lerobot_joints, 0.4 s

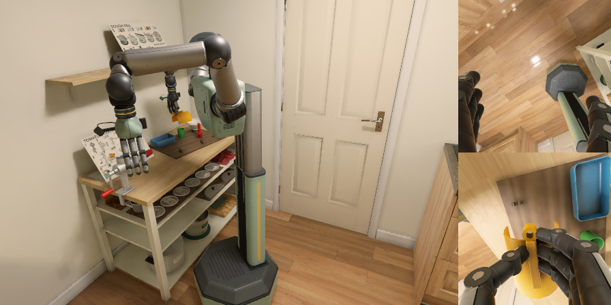R joints 27 139 -69 111 -47 29 157, 148 -676 300, -1 1 -100, 28 -96 -1, 5, tips 0 -15 144, 23 10 147, 0 8 146, -23 9 147. L joints -20 141 17 88 -78 48 -159, 494 450 493, 0 1 -100, 0 -100 -1, 126, tips 0 76 145, 23 -74 147, 0 -74 147, -23 -74 147. Torso joints 846. Base. Camera 504 1326 886, -32 -85 -42, -93 37 -5
{"right_j1.pos": 26.9, "right_j2.pos": 138.8, "right_j3.pos": -69.2, "right_j4.pos": 111.4, "right_j5.pos": -47.0, "right_j6.pos": 28.7, "right_j7.pos": 156.8, "right_grip.pos": 4, "right_thumb_x.pos": 0.0, "right_thumb_y.pos": -14.8, "right_thumb_z.pos": 144.5, "right_index_x.pos": 23.0, "right_index_y.pos": 10.2, "right_index_z.pos": 146.7, "right_middle_x.pos": 0.0, "right_middle_y.pos": 8.2, "right_middle_z.pos": 146.5, "right_ring_x.pos": -23.0, "right_ring_y.pos": 8.7, "right_ring_z.pos": 146.7, "left_j1.pos": -20.4, "left_j2.pos": 141.5, "left_j3.pos": 17.0, "left_j4.pos": 88.1, "left_j5.pos": -78.1, "left_j6.pos": 47.6, "left_j7.pos": -159.1, "left_grip.pos": 100, "left_thumb_x.pos": 0.0, "left_thumb_y.pos": 75.7, "left_thumb_z.pos": 144.9, "left_index_x.pos": 23.0, "left_index_y.pos": -74.1, "left_index_z.pos": 146.5, "left_middle_x.pos": 0.0, "left_middle_y.pos": -74.1, "left_middle_z.pos": 146.5, "left_ring_x.pos": -23.0, "left_ring_y.pos": -74.1, "left_ring_z.pos": 146.5, "t1.pos": 846.4, "forward.pos": 0.0, "left.pos": 0.0, "turn_left.pos": 0.0}

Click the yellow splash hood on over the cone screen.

{"right_j1.pos": 27.1, "right_j2.pos": 139.1, "right_j3.pos": -69.4, "right_j4.pos": 111.7, "right_j5.pos": -46.9, "right_j6.pos": 28.6, "right_j7.pos": 156.7, "right_grip.pos": 0, "right_thumb_x.pos": 0.0, "right_thumb_y.pos": 22.2, "right_thumb_z.pos": 120.4, "right_index_x.pos": 23.0, "right_index_y.pos": -13.7, "right_index_z.pos": 133.8, "right_middle_x.pos": 0.0, "right_middle_y.pos": -10.8, "right_middle_z.pos": 136.5, "right_ring_x.pos": -23.0, "right_ring_y.pos": -13.3, "right_ring_z.pos": 134.8, "left_j1.pos": -19.9, "left_j2.pos": 141.1, "left_j3.pos": 16.8, "left_j4.pos": 88.6, "left_j5.pos": -78.2, "left_j6.pos": 47.4, "left_j7.pos": -159.1, "left_grip.pos": 100, "left_thumb_x.pos": 0.0, "left_thumb_y.pos": 75.7, "left_thumb_z.pos": 144.9, "left_index_x.pos": 23.0, "left_index_y.pos": -74.1, "left_index_z.pos": 146.5, "left_middle_x.pos": 0.0, "left_middle_y.pos": -74.1, "left_middle_z.pos": 146.5, "left_ring_x.pos": -23.0, "left_ring_y.pos": -74.1, "left_ring_z.pos": 146.5, "t1.pos": 846.4, "forward.pos": 9.1, "left.pos": 85.0, "turn_left.pos": 10.6}
